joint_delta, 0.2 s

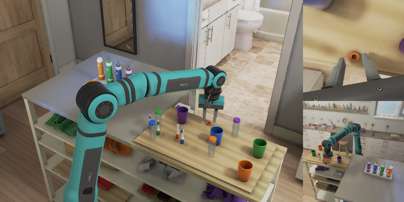R joints 26 9 93 0 78 -47, 681 -304 922, 0 0 -100, -36 93 0, 36. Base. Camera -548 -732 1856, 72 43 -55, 51 -86 -1

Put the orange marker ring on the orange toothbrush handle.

R498500501500499502500 B500500500
